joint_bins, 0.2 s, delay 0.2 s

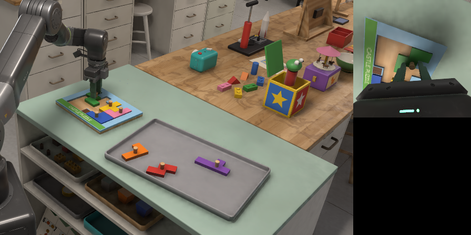R joints -49 73 38 0 68 98, 579 500 43, 0 0 -100, 76 65 0, 33. Torso joints 476. Base. Camera -29 -978 919, 48 71 -52, 86 -50 11

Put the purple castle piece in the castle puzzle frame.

130 120 131 128 134 129 77 128 128 128 128
